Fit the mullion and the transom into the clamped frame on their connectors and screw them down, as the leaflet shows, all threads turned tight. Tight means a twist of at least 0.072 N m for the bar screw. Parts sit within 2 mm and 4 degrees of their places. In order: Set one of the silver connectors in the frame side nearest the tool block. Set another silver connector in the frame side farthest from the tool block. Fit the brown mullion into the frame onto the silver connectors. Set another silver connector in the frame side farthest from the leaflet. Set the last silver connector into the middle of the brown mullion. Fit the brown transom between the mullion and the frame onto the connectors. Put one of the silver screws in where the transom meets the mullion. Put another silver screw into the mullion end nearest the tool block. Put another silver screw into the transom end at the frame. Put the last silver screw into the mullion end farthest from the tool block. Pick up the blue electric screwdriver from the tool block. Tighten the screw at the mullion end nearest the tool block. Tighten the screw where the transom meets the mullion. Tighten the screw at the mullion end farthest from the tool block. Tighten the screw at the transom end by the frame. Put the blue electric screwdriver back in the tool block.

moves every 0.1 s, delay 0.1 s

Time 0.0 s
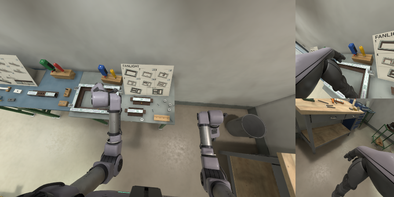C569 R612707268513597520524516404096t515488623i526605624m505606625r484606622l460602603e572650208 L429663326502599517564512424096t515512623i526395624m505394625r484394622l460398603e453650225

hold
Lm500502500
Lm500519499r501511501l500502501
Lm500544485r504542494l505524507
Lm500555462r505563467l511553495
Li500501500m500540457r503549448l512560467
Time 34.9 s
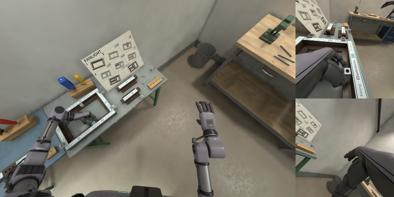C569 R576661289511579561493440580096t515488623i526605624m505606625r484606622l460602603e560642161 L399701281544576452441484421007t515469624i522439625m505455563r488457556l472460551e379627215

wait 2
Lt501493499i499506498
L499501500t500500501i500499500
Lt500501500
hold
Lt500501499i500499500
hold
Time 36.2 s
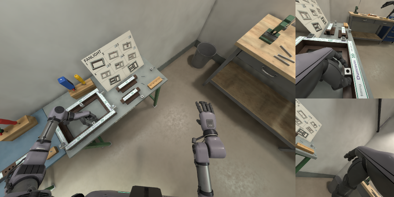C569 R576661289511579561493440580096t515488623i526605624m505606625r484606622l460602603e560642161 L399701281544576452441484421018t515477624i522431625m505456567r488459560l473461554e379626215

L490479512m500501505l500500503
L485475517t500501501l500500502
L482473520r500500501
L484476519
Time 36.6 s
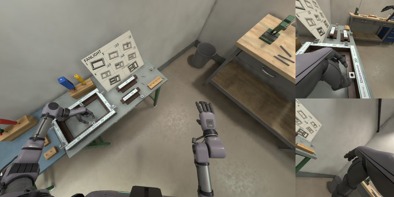C569 R576661289511579561493440580096t515488623i526605624m505606625r484606622l460602603e560642161 L394692286544576452441484421019t515478624i523430625m505457574r489460565l473462559e375622218

L487481515
L493490508
hold
hold
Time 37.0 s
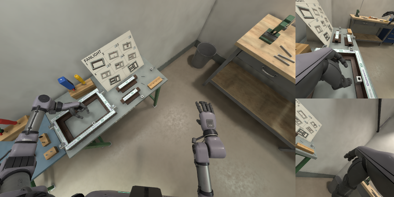C569 R576661289511579561493440580096t515488623i526605624m505606625r484606622l460602603e560642161 L389684292544576452441484421020t515478625i523430625m505457574r489460566l473462559e374619224

hold
Li500499501
Lt500503501i500494502m500500505r500500501
Lt500514502i501484503m500497521r500502513l501502506
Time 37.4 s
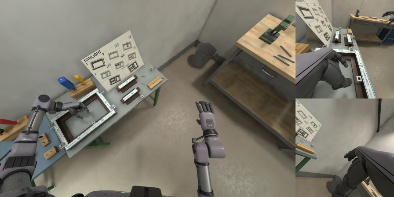C569 R576661289511579561493440580096t515488623i526605624m505606625r484606622l460602603e560642161 L389684292544576452441484421021t515478625i523429626m505457574r489460566l473462559e374619224

Lt500525500i502477500m500476542r500489539l500499527
Lt500528498i503473497m500445544r497453553l496475546
Lt500520496i502481496m500448527r495436539l489443538
Lm500462507r496453515l488442516
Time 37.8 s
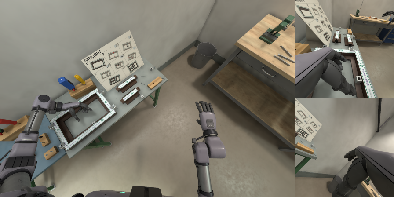C569 R576661289511579561493440580096t515488623i526605624m505606625r484606622l460602603e560642161 L389684292544576452441484421081t515505625i525400626m505420624r487434618l471451600e374619224

Lm500483499r498476500
Lr499490498l497485494
hold
Ll499496498
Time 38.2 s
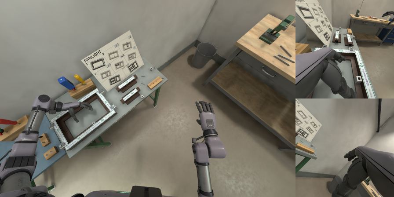C569 R576661289511579561493440580096t515488623i526605624m505606625r484606622l460602603e560642161 L389684292544576452441484421096t515512623i525399626m505394625r484395622l461402605e374619224

L505499505500497500500t500490502i500500499m500504501r500503500l501503502
L514498516501491500500t500487502i500504500m500508501r501507500l501507503
L525498528503484500500t500485501i499506499m500511500r501509500l502509504
L535498537504478500500t500487500i500505498m500511499r501510500l502507503
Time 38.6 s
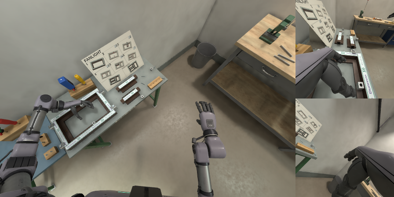C569 R576661289511579561493440580096t515488623i526605624m505606625r484606622l460602603e560642161 L393683297548576457449484416085t515502624i525404627m505399626r484399622l462406607e374620224

L540497542504475501500t500489500m500510500r501510500l502508502
L540496543504475501500t500489500i500504499m500510500r501511500l502509501
L538497541504476501500t500493500i499507500m500511500r501511500l502509500
L535497537503478501500t500495500i499510500m500511500r501511500l501503500
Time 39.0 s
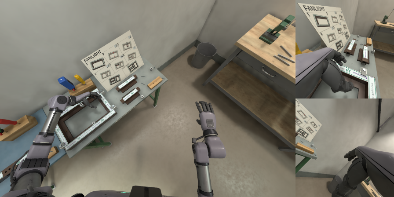C569 R576661289511579560493440580096t515488623i526605624m505606625r484606622l460602603e560642161 L410682316559578480482488402061t515487624i524410625m505413625r486413622l464417610e381628221

L535497536503479502500i499511500m500505500r500505500l501503500
L533497535504479502500t500498500i499505500m500505500r500505500l501503500
L534497535503479502500i500505500
L533497534503480502500t500498500i500501500m500501500
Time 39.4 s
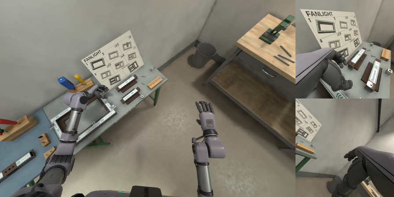C569 R576661289511579560493440580096t515488623i526605624m505606625r484606622l460602603e560642161 L425681332560580502513493401047t515484624i523421625m505422625r486422622l465422610e400641224

L532497534503481503500t500501500m500501500
L531498532502481503500t500499500i500501500
L531498532501481503500t501494499i500504500m500502500
L532498532501482503500t501500500i500500501m500500501
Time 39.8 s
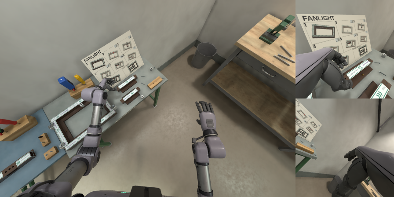C569 R576661289511579560493440580096t515488623i526605624m505606625r484606622l460602603e560642162 L438680347554581521541496409045t515483624i523423625m505423625r487423622l466423610e426648232

L531500531501482503500t500501500i500501500m500500501
L529503529501483503500m500499500
L523509522501487503500m500500499
L512517512
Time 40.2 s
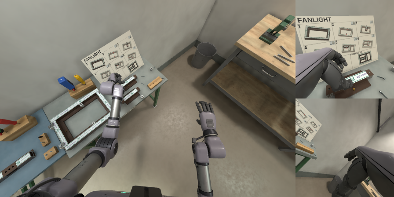C569 R576661289511579561493440580096t515488623i526605624m505606625r484606622l460602603e560642161 L450680360544583534562499422043t515482624i523424625m505423626r487423622l466423610e448646241

L504519503501498501500i500499500
L500511499
hold
hold
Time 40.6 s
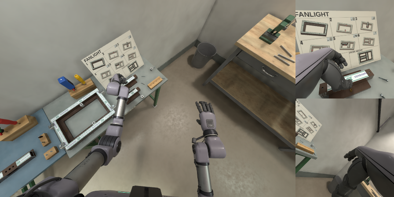C569 R576661289511579560493440580096t515488623i526605624m505606625r484606622l460602603e560642162 L452686362542583537565500424044t515482624i523424625m505424625r487423622l466423610e452644244

hold
L502507502
L505514504
L505517504
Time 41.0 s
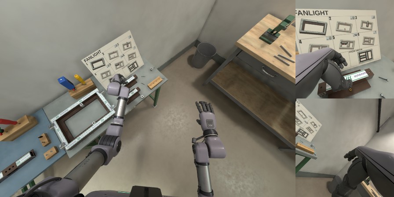C569 R576661289511579560493440580096t515488623i526605624m505606625r484606622l460602603e560642161 L453688362542583537565500424044t515482624i523424625m505424625r487423622l466423610e452644244

L503518503
L501519501
L501518501
L501515501
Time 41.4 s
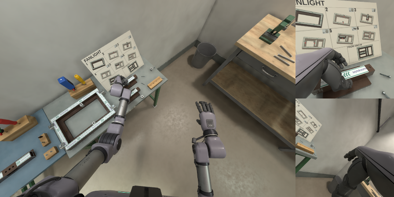C569 R576661289511579561493440580096t515488623i526605624m505606625r484606622l460602603e560642161 L454696363542583536565500424044t515482624i523424625m505424625r487423622l466423610e452643247

L501511500
L500506500
hold
L500500500
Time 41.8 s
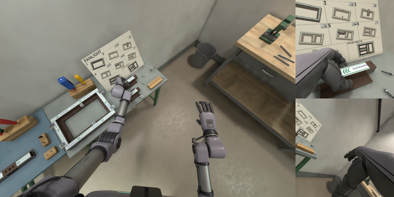C569 R576661289511579560493440580096t515488623i526605624m505606625r484606622l460602603e560642161 L455700364542583537565500424044t515482624i523424625m505424625r487423622l466423610e452642248

hold
Lt500499500i500501500m500501500r500502500l500501500
Lt500495500i500505500m500505500r500505500l501504500
Lt500492500i499508500m500508500r501508500l502507500
Lt500490500i499510500m500510500r501507500l502509500
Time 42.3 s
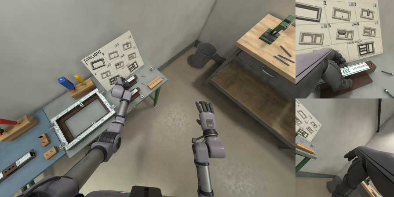C569 R576661289511579561493440580096t515488623i526605624m505606625r484606622l460602603e560642161 L455700364542583537565501424038t515480624i523427625m505427625r487427622l466426610e452642248

Lt500496500i500502500m500501500r500505500l501505500
Lt501484496i499508498m500503499r500505500l501504500
Lt503469488i499515495m500507497
Lt505461482i498521493m500511496r501507498l500503499
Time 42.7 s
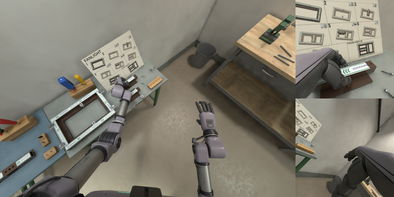C569 R576661289511579561493440580096t515488623i526605624m505606625r484606622l460602603e560642161 L455700364542583537565500424026t515473624i522432625m505432625r487432622l468432610e452642248

L500497500r501508497l500504499
L500484500t505462482i498523492m500512496
L499469500r500507498l500502500
L497455499t503465484i498522492m500511496r500505499l500501500
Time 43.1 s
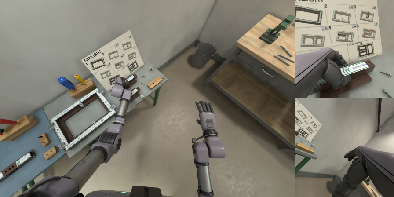C569 R576661289511579560493440580096t515488623i526605624m505606625r484606622l460602603e560642162 L455696363542583537565500424024t516471624i522432625m505433625r487434621l468434609e452643247

L494451496500502500500t503468486i498519493m500509497
L486461489500509500500t502470488i499518494l500501500
L477472482500516500500t502472489i499517495m500508498l500501500
L471482476499519500500t502473490i499516495l500501500
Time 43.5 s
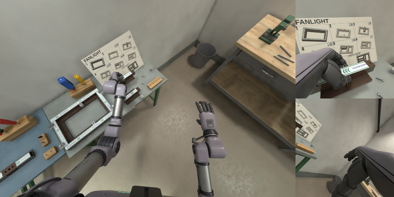C569 R576661289510579561493440580096t515488623i526605624m505606625r484606622l460602603e560642161 L450678360545583533559501419024t516472624i522433625m505433625r487433622l468434609e450645243

L470486474500519500500t501474491m500507498l500501500
L469488473500520500500t501475491i499515495r500504499l500501500
L468490473500520499500t501476492i499514496
L468491472500521499500t501477492i499513496m500506498l499501500
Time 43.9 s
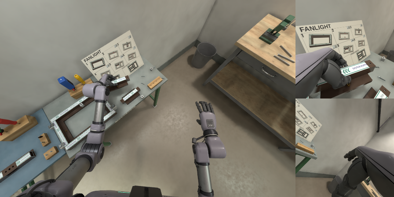C569 R576661289510579560493440580096t515488623i526605624m505606625r484606622l460602603e561642161 L438673348552583519533501406025t515472624i522433625m505433625r487433622l468434609e430647236

L468493472500521500500l499501500
L469495473499520500500l499501500
L469496473499520500500t502475491i499514496l499501500
L467498472500520499500
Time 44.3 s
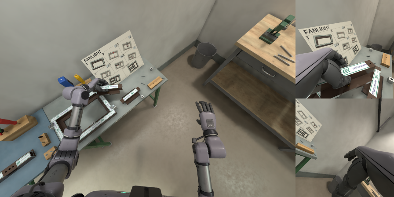C569 R576661289510579561493440580096t515488623i526605624m505606625r484606622l460602603e561642161 L425670335555583502504500400025t515472624i522433625m505433625r487433622l468434609e403641229

L467500472500520499500
L466503471499521500500
L466504471499521500500
L464506469500523500500
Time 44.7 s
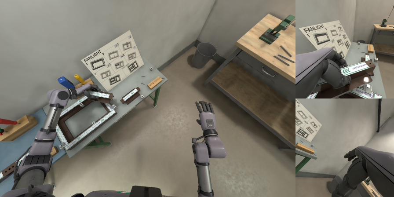C569 R576661289510579561493440580096t515488623i526605624m505606625r484606622l460602603e561642161 L411671322553583485473500404025t515472624i522433625m505433625r487433622l468434609e383628225

L463508469500523500500
L463511468500524499500
L463514467499524499500t502474491m500507498l499502500
L465518469499523500500l499502500
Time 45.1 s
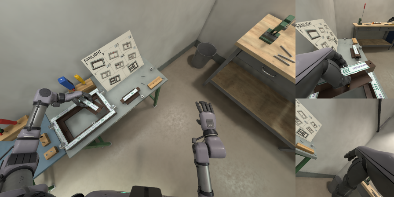C569 R576661289510579561493440580096t515488623i526605624m505606625r484606622l460602603e561642161 L395676307545583468441501419025t515472624i522433625m505433625r487433622l468434609e375620227

L470520473500520500500l499502500
L483520484500511500500m500507497l499502500
L493518494499504501500t502475491l499502500
L498511499l499502500
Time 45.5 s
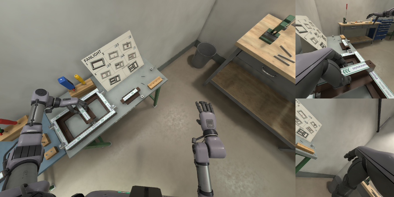C569 R576661289511579560493440580096t515488623i526605624m505606625r484606622l460602603e560642161 L385684298537583458424501435025t515472624i522433625m505433625r487433622l468434610e378621234

Lt502474491l499502500
Li499515496r500505499l499502500
L499500500t502473490l499502499
Ll499503499
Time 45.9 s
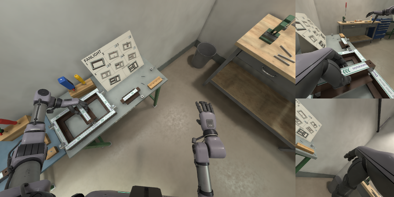C569 R576661289511579560493440580096t515488623i526605624m505606625r484606622l460602603e560642161 L385686298536583457424500435025t515472624i522433625m505433625r488434622l468435610e380622236

L500502500501501500500l499502500
L500504501502502501500t501475491i499514496l498500500
L500505501502502501500l498500500
L500505500502501501500m500506498l498501500
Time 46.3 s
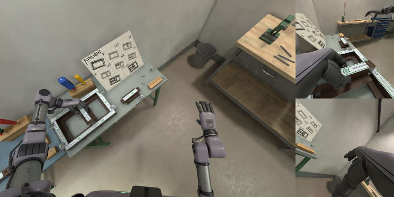C569 R576661289511579560493440580096t515488623i526605624m505606625r484606622l460602603e560642161 L385688298535584458423501436025t515472624i522433625m505433625r488434622l468434609e380622236

L499505500502501501500t501476492i499513496l498501500
L500505500502502501500l498501500
L501504500501501500500l498501500
L500503500l498501500
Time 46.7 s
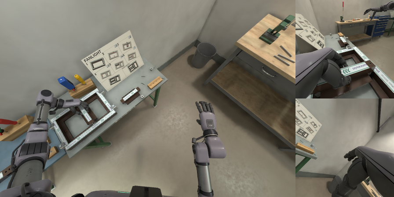C569 R576661289511579561493440580096t515488623i526605624m505606625r484606622l460602603e560642161 L385690298533585460421501438025t515472624i522433625m505433625r488434622l468434609e381623237

L500503499l498501500
L500502500l498501500
L500503500499500499500l498501500
L499504501498500498500l498501500
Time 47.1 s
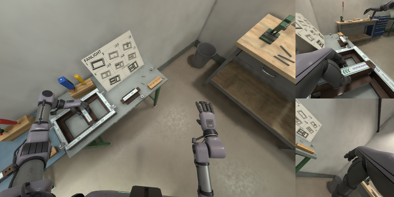C569 R576661289511579560493440580096t515488623i526605624m505606625r484606622l460602603e560642161 L385692297534585460422502438025t515473624i522433625m505433625r488434622l468434609e382624237

L499504501498500498500l498501500
L500505501498500499500l498501500
L499505501t502475491l498501500
L500505501499500500500l498501500
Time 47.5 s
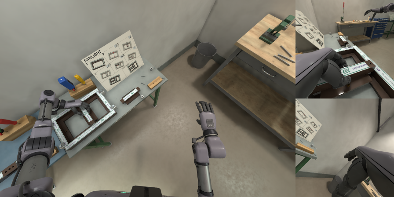C569 R576661289511579560493440580096t515488623i526605624m505606625r484606622l460602603e560642161 L385694298536583457422502438025t515473624i522433625m505433625r488434622l468434609e385624242

L500504501l498501500
L499504501r500505498l498501500
L499505500t502474491i499514496l498501500
L499505500l498501500
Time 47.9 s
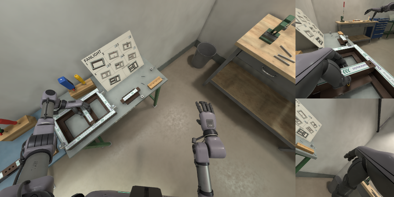C569 R576661289511579560493440580096t515488623i526605624m505606625r484606622l460602603e560642161 L385696298536583457422501438025t515472624i522433625m505433625r488434622l468434609e387624245

L500504501l497501500
L500504501r500504499l497501500
L499505501t502475491i499513496l497501500
L499505501l497501500
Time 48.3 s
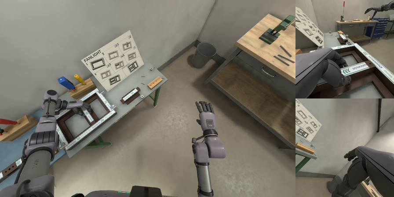C569 R576661289511579560493440580096t515488623i526605624m505606625r484606622l460602603e560642161 L385699298536583457422501438025t515472624i522433625m505433625r487434622l468434609e388623248

L500503501l497501500
L500502500500500500500t502474491l497501500
Li499514496l500502500
hold
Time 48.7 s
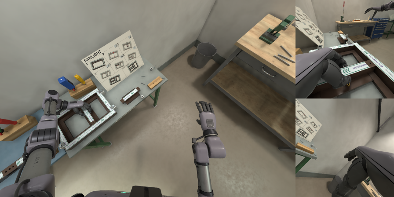C569 R577663291510579561492440580096t515488623i526605624m505606625r484606622l460602603e563644163 L386701297537583457423502437025t516472624i522433625m505433625r487434622l468434609e391624250

hold
L500503500500500500500t500486496i500507498m500503499r500502499l500501500
Lt500499500i500501500m500501500r500500501l500499500
Lt500501500i500499500m500499500r500499500
L500502499r500499500l500498500
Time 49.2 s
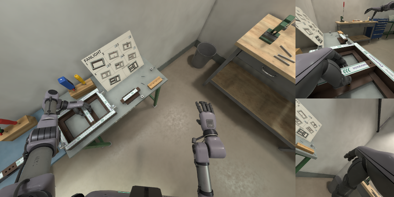C569 R577663291510579561492440580096t515488623i526605624m505606625r484606622l460602603e563644163 L386701297537583457422502437026t517473624i522432625m505433625r487433622l468434609e391624252

Lt499500500i500499500m500499500r500499499
Lt499500500i500499500m500498500r500498500l500498500
Lt500505500i500495500m500495500r500495500l499495500
L500499500t500509500i501491500m500491500r499492500l498490500
L500492500r499492500l498489500
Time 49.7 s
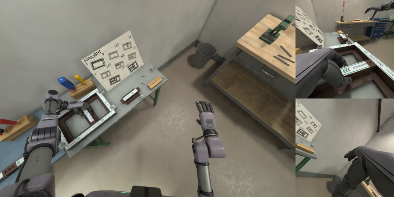C569 R576661289511579561493440580096t515488623i526605624m505606625r484606622l460602603e560642161 L384700298536583457422502438032t516476624i523429625m505429625r487430622l467432609e390622252

L500484500t499505500i500497500m500496500l498492500
L498473501l500498500
L497466503
L496466505
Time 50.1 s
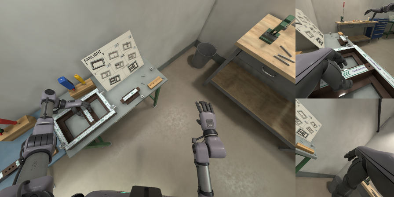C569 R576661289510579560493440580096t515488623i526605624m505606625r484606622l460602603e560642161 L384693298536583457422501438046t515484624i523423625m505422625r486423622l465421610e385623244

L496471505l500501500
L498484503
hold
hold
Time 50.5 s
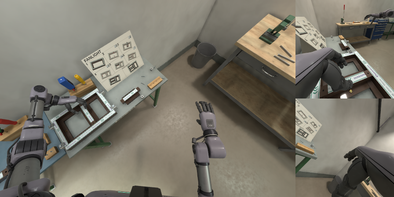C569 R576661289510579561493440580096t515488623i526605624m505606625r484606622l460602603e560642161 L383681300536583457422501438047t515484624i523423625m505422625r486422622l465422610e380620239

hold
hold
Lt500503501i500496501m500505498r500501500
L500500500t500511502i501487502m500517489r501515494l501507499
Lt500521500i502478500m500530471r502533476l505524491
